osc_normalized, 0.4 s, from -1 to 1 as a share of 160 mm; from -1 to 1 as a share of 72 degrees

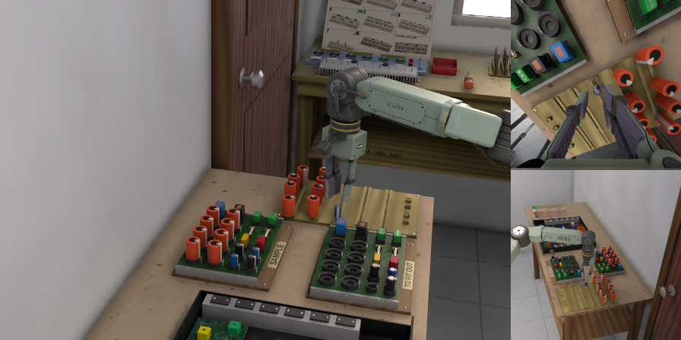R 732 -261 75, 0 1 -100, 38 -92 -1, 25. Base. Camera 1544 939 809, -40 -81 -43, -90 44 3

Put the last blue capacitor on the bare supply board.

[-0.005, -0.017, -0.023, 0.001, 0.000, -0.007, 0.58, 0.000, 0.000, 0.000]
